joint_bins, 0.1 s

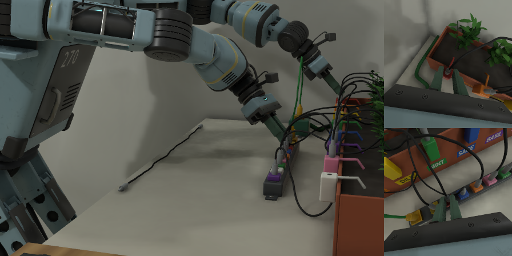R joints 107 -9 -112 62 50 -78 108, 630 27 60, 63 -28 -72, -39 -92 1, 11. L joints 119 27 -120 53 79 -38 48, 785 318 141, 66 9 -75, 13 -99 0, 22. Torso joints 435. Base. Camera 605 -1312 386, -15 96 -22, 99 15 0

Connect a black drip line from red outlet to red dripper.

128 128 128 128 128 128 128 0 128 128 128 128 128 128 128 52 128 128 128 128
